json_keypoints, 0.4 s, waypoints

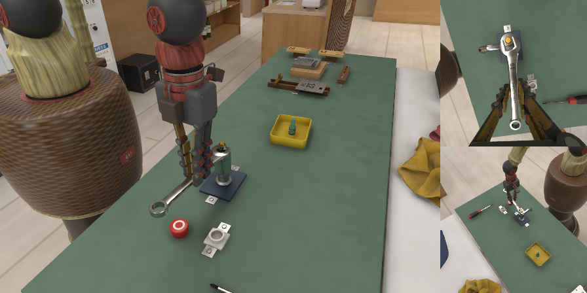R 485 -137 943, 0 0 -100, 97 -23 0, 19. Camera 696 -522 1302, -31 76 -58, 94 35 -4
{"arm": {"points": [484.8, -137.1, 1062.8, 466.1, -133.0, 942.7, 504.2, -141.8, 942.8]}}

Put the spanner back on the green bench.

{"arm": {"points": [487.5, -160.3, 1076.4, 474.4, -157.6, 956.4, 501.4, -163.8, 956.5]}}
